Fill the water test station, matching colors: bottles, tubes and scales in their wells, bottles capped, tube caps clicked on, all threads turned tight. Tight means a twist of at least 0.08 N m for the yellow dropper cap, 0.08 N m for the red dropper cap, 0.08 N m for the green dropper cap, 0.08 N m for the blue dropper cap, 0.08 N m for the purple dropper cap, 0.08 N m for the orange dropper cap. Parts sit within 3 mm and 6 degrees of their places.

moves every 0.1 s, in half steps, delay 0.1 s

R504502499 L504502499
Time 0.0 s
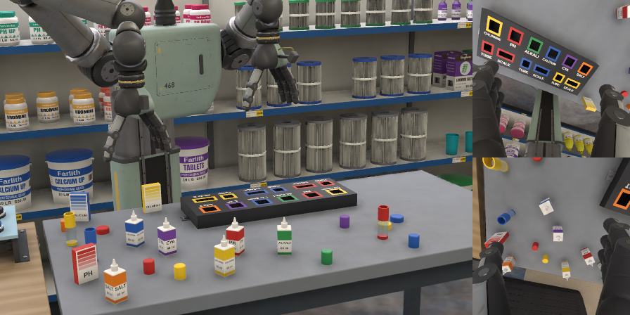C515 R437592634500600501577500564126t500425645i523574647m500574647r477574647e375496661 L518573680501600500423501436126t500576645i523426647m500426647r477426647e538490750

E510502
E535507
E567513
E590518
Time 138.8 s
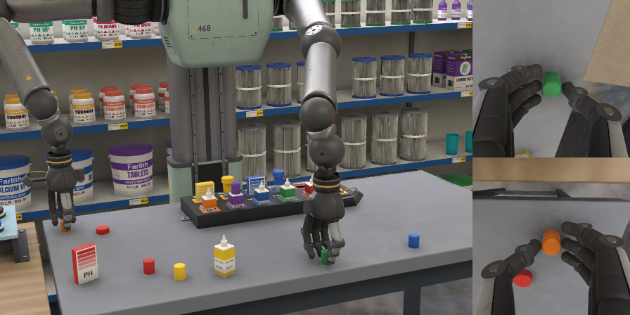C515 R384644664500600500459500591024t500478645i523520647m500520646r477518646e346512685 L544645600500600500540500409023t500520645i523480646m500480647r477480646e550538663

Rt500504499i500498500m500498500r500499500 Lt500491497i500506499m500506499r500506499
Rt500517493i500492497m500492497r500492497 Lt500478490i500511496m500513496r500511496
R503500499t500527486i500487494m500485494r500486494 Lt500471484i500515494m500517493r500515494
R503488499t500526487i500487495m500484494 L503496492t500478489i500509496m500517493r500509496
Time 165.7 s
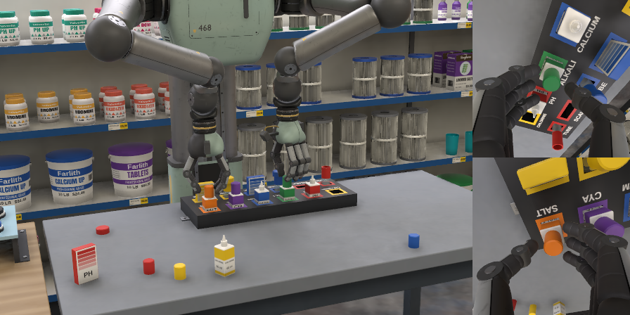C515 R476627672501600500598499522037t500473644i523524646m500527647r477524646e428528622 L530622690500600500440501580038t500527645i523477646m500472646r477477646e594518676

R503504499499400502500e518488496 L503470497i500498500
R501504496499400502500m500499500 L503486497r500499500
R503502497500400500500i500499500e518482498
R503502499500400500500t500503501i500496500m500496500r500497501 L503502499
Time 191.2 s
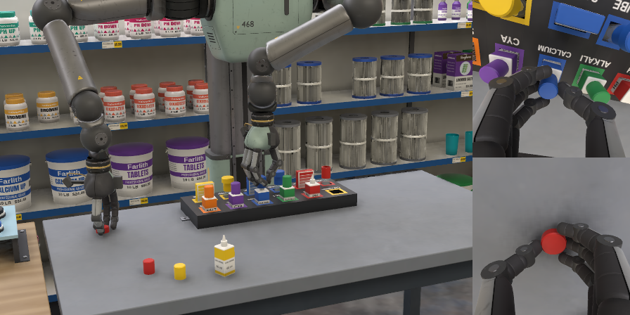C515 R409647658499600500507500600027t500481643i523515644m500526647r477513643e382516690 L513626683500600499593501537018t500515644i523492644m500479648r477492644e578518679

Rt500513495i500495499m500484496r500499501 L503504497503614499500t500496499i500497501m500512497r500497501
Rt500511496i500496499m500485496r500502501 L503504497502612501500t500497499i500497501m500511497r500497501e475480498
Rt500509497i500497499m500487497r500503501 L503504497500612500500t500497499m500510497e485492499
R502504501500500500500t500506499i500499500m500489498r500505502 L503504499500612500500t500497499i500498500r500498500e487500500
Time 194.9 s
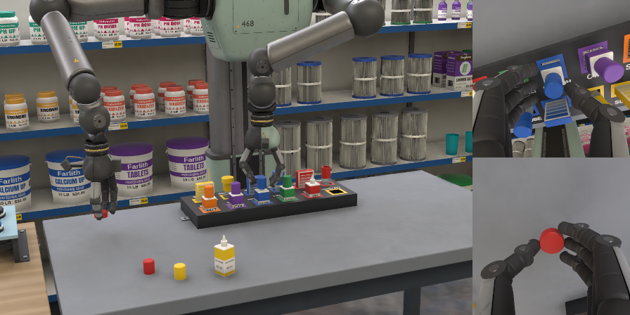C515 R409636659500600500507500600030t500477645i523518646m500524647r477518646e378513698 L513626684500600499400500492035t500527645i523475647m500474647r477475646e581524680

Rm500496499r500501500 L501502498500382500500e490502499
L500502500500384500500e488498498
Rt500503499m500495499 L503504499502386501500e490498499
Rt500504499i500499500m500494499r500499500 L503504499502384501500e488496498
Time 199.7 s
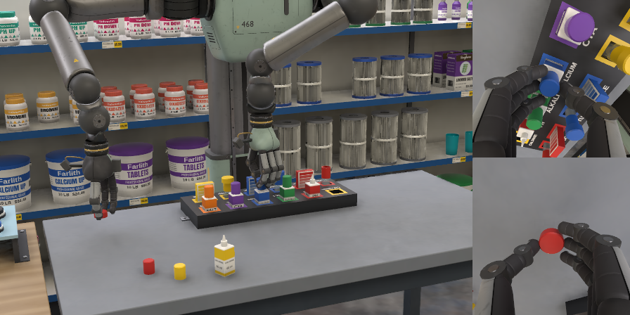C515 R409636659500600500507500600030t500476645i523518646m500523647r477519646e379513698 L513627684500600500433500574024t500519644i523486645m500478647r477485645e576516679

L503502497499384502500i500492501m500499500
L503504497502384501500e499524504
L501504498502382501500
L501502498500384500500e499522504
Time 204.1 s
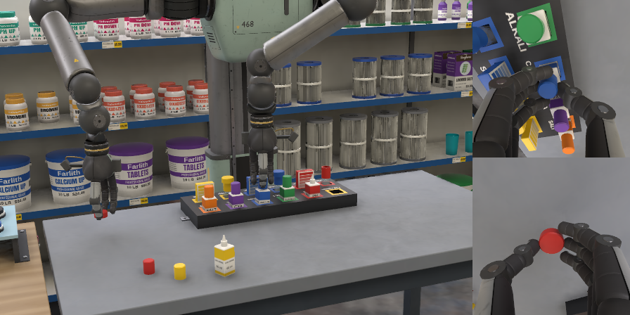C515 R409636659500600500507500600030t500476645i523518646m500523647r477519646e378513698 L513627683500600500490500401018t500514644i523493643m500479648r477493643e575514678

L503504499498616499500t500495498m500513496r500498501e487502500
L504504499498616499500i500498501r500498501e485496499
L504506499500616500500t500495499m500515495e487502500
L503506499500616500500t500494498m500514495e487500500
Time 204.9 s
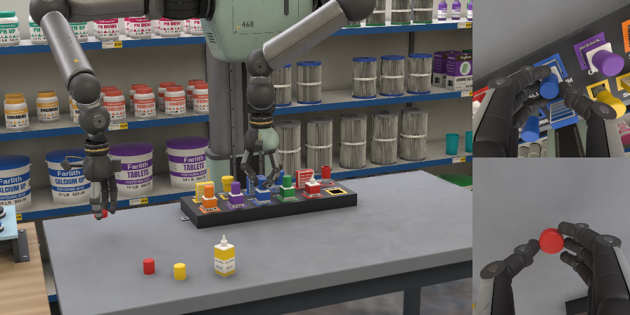C515 R409636659500600500507500600030t500476645i523518646m500523647r477519646e378513698 L513627684500600500404500529018t500516644i523490645m500480647r477490645e575514678

L505504497498602499500t500501500i500499500e499520502
L505504497500588500500m500499500r500499500e497516501
L503504497502538501500t500501500i500498500r500498500
L503504497500474500500t500502500i500497500m500498500r500497500
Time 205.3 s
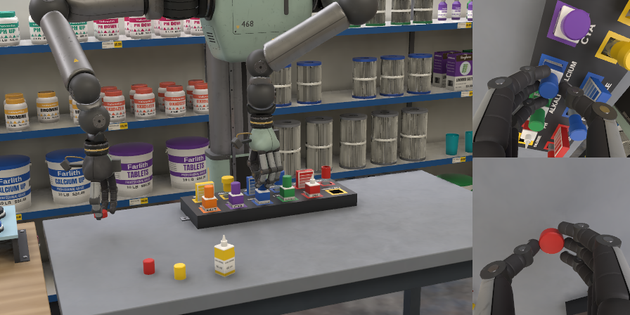C515 R409636659500600500507500600030t500476645i523518646m500523647r477519646e379513698 L513627684500600500451500587022t500518645i523490645m500478648r477490645e576516678

L503504499500426500500t500506500i500492501m500495500r500492501
L501502498500396500500t500510500i500488501m500492499r500488501
L501502496500386500500t500508500i500488501m500495499r500488501
L503504497499384502500m500499499e501526504
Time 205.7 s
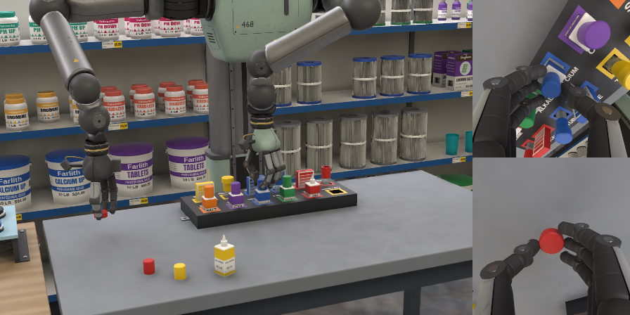C515 R409636658500600500507500600030t500476645i523518646m500523647r477519646e378513698 L513627684501600500418501558030t500522645i523483646m500474648r477483646e578520679

L503504497501384503500m500502500
L503502499502382501500m500502500
L503504499500382500500e493514502
L501504498500384500500e485502499
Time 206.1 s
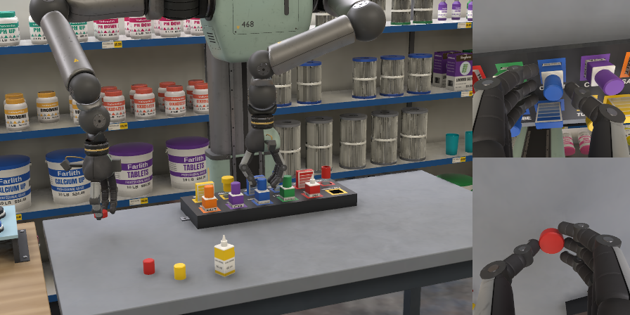C515 R409636658500600500507500600030t500476645i523518646m500523647r477519646e378513698 L513627683500600500404500473036t500527645i523475646m500474647r477475646e581527681

L501502498500384500500e492502499
L501504498502384501500e486494497
L503504497502384501500e490498499
L503502497500384500500i500499501e488496498
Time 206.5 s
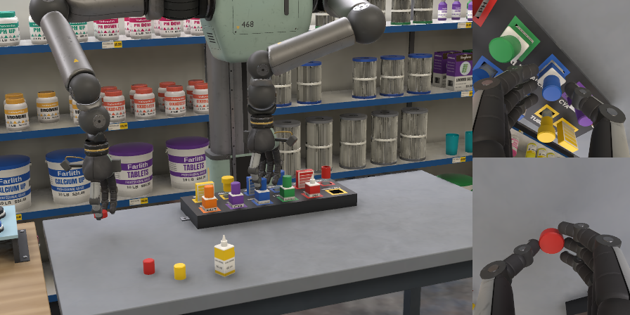C515 R409636659500600500507500600030t500476645i523518646m500523647r477519646e378513698 L513627683500600500460500408036t500527645i523475646m500474647r477475646e581527681

L503504499500382500500e492502499
L503504499502382501500e490498499
L503502499502382501500e492500499
L503502497500384500500e491492497
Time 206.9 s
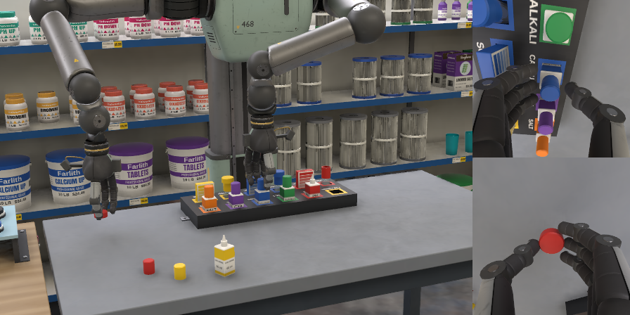C515 R409636659500600500507500600030t500476645i523518646m500523647r477519646e379512698 L513627683500600500556500417036t500527645i523474647m500474647r477475646e581527681

L503504499500384500500e490500499
L501504498502384501500e488498498
L501504498502382501500e492502499
L503502497500382500500i500501500m500501500e488496498
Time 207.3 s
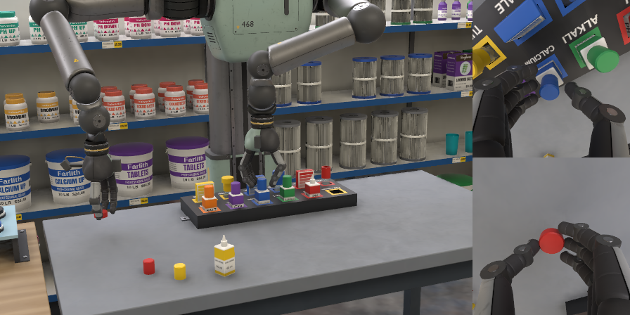C515 R409636659500600500507500600030t500476645i523518646m500523647r477519646e378513698 L513627683500600500600500491036t500527645i523474647m500474647r477475646e581527681

L503502499500384500500t500496500i500505500m500504500r500503501e492502499
L503502499500384500500t500493500i500508500m500508500r500506501e490498499
L503504499502394501500t500490500i500511500m500511500r500510500e492502499
L503504497500410500500t500489500i500506500m500511500r500511500
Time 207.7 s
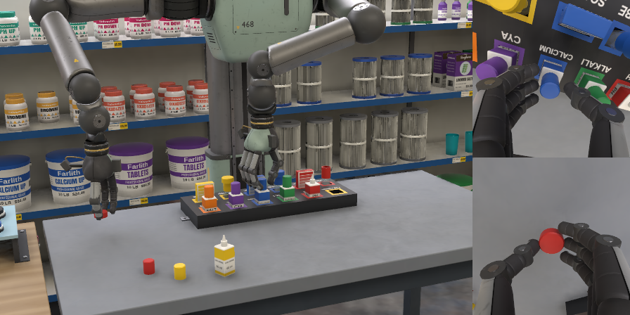C515 R409636658500600500507500600030t500476645i523518646m500523647r477519646e378513698 L513627683500600500571500570028t500524645i523479647m500479647r477478647e581527681

L503504499500460500500t500495500i500506500m500506500r500506500
L502502501499526502500t500499500i500502500m500503499r500502500
L504504499500576500500t500483492i500510496m500513494r500507496
L504504499500602500500t500469483i500517493m500521491r500515493e478464490
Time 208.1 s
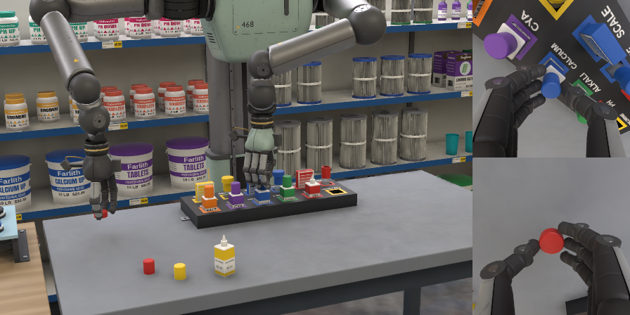C515 R409636658500600500507500600030t500476645i523518646m500523647r477519646e378513698 L513627683500600500558500582021t500519646i523485647m500481648r477486647e582528681

L503504497500612500500t500465479i500518491m500523490r500517492
L503504497500616500500t500471482i500512494m500526489r500511495e481472494
L503504497501618498500t500476487i500506498m500533487r500506498
L501502498501618498500t500480489i500501501m500534487r500501501
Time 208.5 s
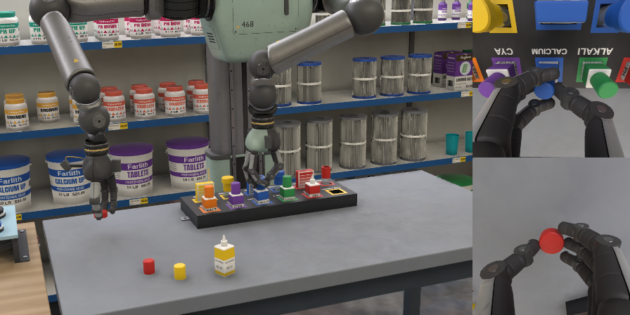C515 R409636658500600500507500600030t500476645i523518646m500523647r477519646e378513698 L514627683499600500600501502016t500509641i523503639m500475648r477502639e579520679

L503504499500616500500t500483491i500499502m500533488r500499502
L504504501501616498500t500485492i500497502m500528491r500497502
L504504501501616498500t500487494i500496502m500526492r500496502
L503504503501612498500t500490495i500495502m500524493r500496502e484490499
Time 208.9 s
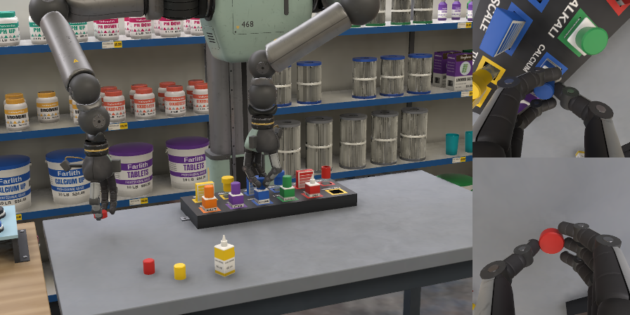C515 R409636658500600500507500600030t500476645i523518646m500523647r477519646e378513698 L513627682500600500565500424017t500510643i523502641m500476648r477501641e575513678

L503504503498612499500t500493497i500495502m500521494r500495502e489510501
L504504501498610499500t500493497i500496502e487504500
L503506499498612499500i500497501m500523492r500496501e485498499
L505506497499614497500t500490496m500523492r500499500e485498499
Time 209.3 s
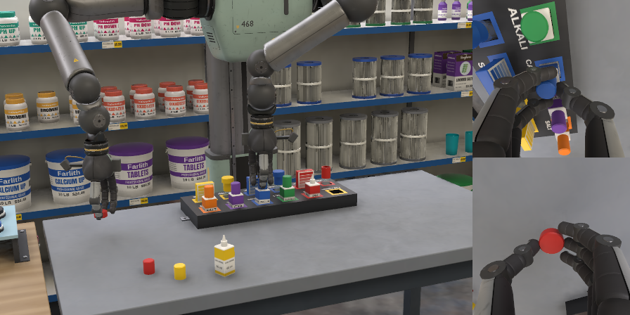C515 R409636659500600500507500600030t500476645i523518646m500523647r477519646e378513698 L513627683500600500496500400018t500513644i523497643m500478648r477496643e575514678

L505504497499618497500i500500501e487502500
L505504497500618500500t500487495i500501500m500522492r500501500e496508501
L505504497500616500500e494502500
L505504497498618499500e487502500
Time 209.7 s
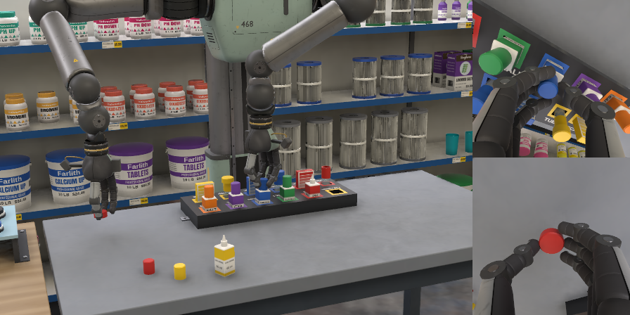C515 R409636659500600500507500600030t500476645i523518646m500523647r477519646e378513698 L512627683500600500421500439018t500514644i523496644m500480648r477495643e575515678

L505504497498616499500e485496499
L504504499500618500500t500488495m500519493e485496499
L504506499500614500500i500499500m500518494r500499500e494502500
L506506502500614500500t500488495m500519493e485494499
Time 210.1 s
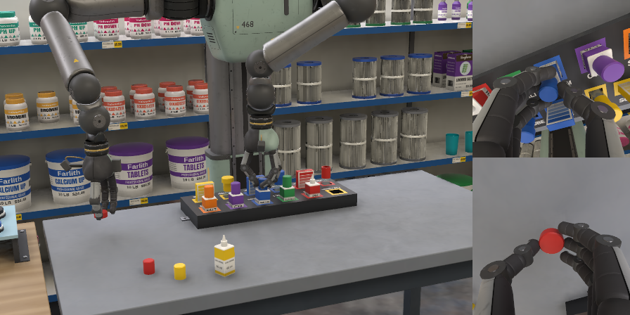C515 R409636659500600500507500600030t500476645i523518646m500523647r477519646e378513698 L512627683500600500403500523018t500516645i523497643m500480648r477496643e575514678

L506504500498608499500t500489496i500498501m500518494r500498501e485494499
L506504500498594499500e487502500
L508504501501570498500t500488495r500500501
L510504501501536498500
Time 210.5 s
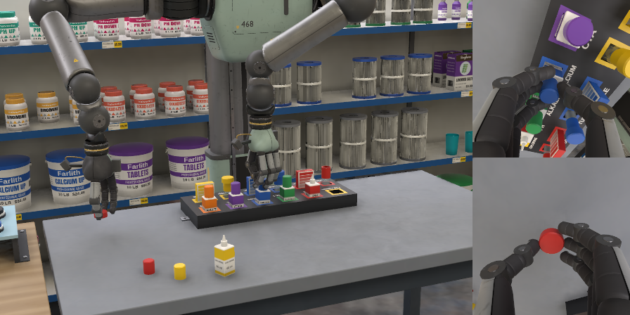C515 R409636658500600500507500600030t500476645i523518646m500523647r477519646e378513698 L512628683500600499447500585016t500515645i523495644m500482648r477496643e574514678

Lt500489496m500515495r500497501
Lt500490496
Lt500491497i500499500m500515495r500497501
R503498499 Lt500494498m500509497r500499500
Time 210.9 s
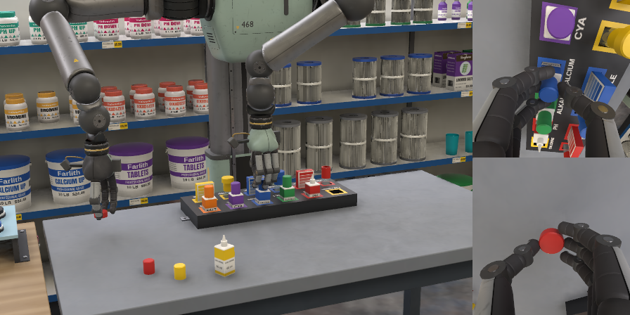C515 R409636659500600500507500600030t500476645i523518646m500523647r477519646e378513698 L513627684500600499462501592018t500516645i523495644m500480648r477494644e574513678

R503486499 L507506498t500499500i500501500m500502500r500501500
R503466499 L507508498500498500500t500500499i500499500m500499500
R506442500 L507506498500492500500t500501500r500501500
R524428504 L505506497502486501500m500499500r500499500
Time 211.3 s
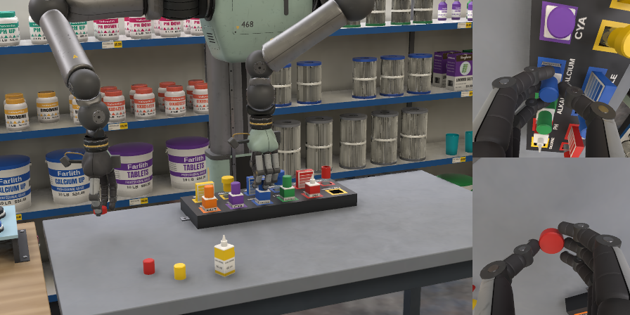C515 R409632659500600500507500600030t500476645i523518646m500523647r477519646e378512700 L513628684500600499462501592020t500517645i523495644m500480648r477494644e574513678

R560432516 L503504497502486501500t500501500i500498500m500499500r500498500
R593448525 L503504497500488500500t500504499i500496500m500496499r500495500
R612474531500498500500 L501504496500486500500t500508499i500487501m500494498r500487501
R624494533t500504499m500495499 L501498496500488500500t500511500i500483502m500493499r500484502
